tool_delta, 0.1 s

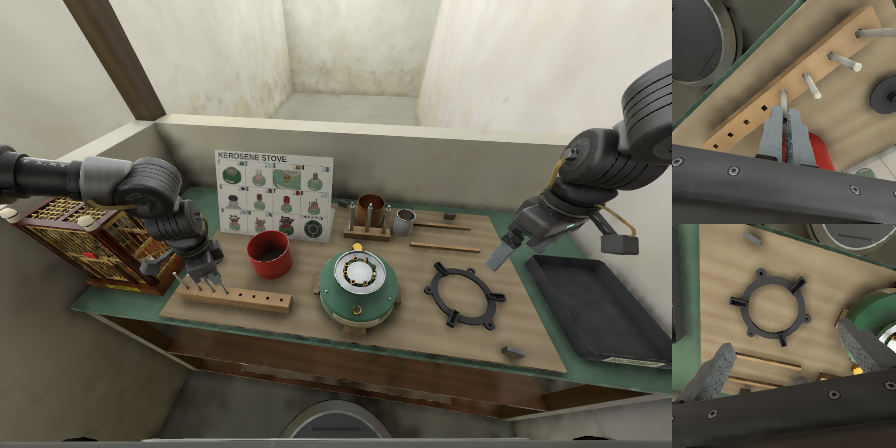R 359 357 269, 0 100 1, -94 0 -35, 110. L -312 512 311, 0 100 0, -49 0 87, 6. Base. Head 0 45. Camera 650, 0 71 70, 100 0 0

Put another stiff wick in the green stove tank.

R500500500 L499500471500500500494 B500500500
